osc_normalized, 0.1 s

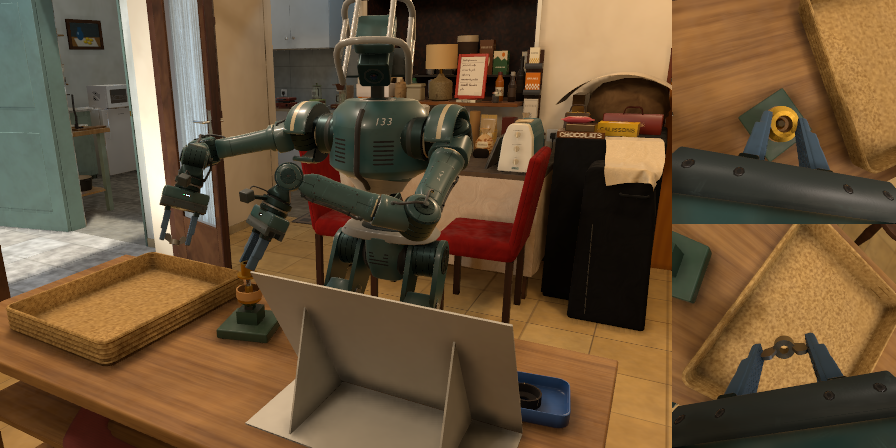R 517 -319 179, 47 2 -88, 66 -67 34, 51. L 546 -74 167, 43 -28 -86, -53 -85 1, 29. Base. Camera 1474 671 598, -84 -47 -28, -48 87 -2

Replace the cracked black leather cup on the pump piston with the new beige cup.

[0.000, 0.000, 0.000, 0.000, 0.000, 0.000, 0.26, 0.001, 0.000, -0.054, 0.000, 0.000, 0.000, 0.97, 0.000, 0.000, 0.000]
